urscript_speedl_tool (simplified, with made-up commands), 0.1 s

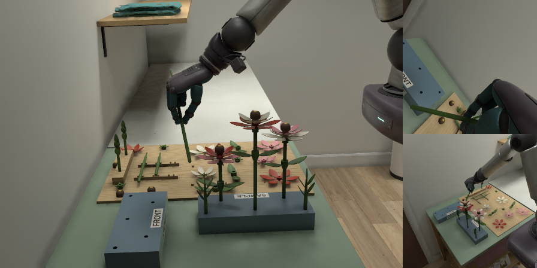R -61 321 1016, -17 98 14, -95 -13 -28, 0, tips 15 37 124, 16 53 125, 6 45 63, -10 42 56, -22 41 51. Base. Camera 532, -1 33 94, 100 4 0

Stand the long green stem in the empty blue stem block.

speedl(in_tool([0.120, 0.091, -0.107, -0.07, -0.80, -0.29]), a=5)
rq_move(255)
set_thumb([0.000, 0.000, 0.000])
set_index([0.000, 0.000, 0.000])
set_middle([0.000, 0.000, 0.000])
set_ring([0.000, 0.000, 0.000])
set_little([0.000, 0.000, 0.000])
set_base([0.000, 0.000, 0.00])
